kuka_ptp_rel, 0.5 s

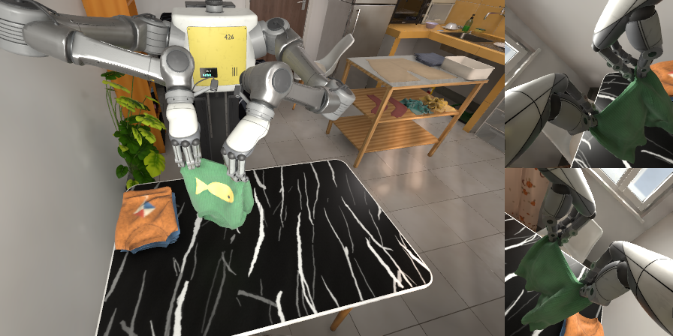R joints 94 62 -92 131 53 -75 99, 611 -136 1053, 4 -2 -100, 100 -3 4, 1, tips 16 37 135, 25 52 135, 8 56 138, -12 52 132. L joints 67 30 -48 104 55 -79 30, 674 -34 1052, 4 -2 -100, -70 72 -4, 0, tips 17 -41 135, 27 -55 136, 6 -55 137, -11 -52 131. Torso joints 716. Base. Camera 1094 -113 1461, -71 20 -67, 23 97 4

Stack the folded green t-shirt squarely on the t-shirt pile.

R: PTP_REL {A1 -1.90, A2 8.05, A3 -0.59, A4 -0.40, A5 -2.55, A6 9.68, A7 -11.69}
R: GRIP(0.0)
L: PTP_REL {A1 1.53, A2 -4.95, A3 -2.32, A4 -0.88, A5 -8.52, A6 -2.60, A7 10.93}
L: GRIP(0.5)
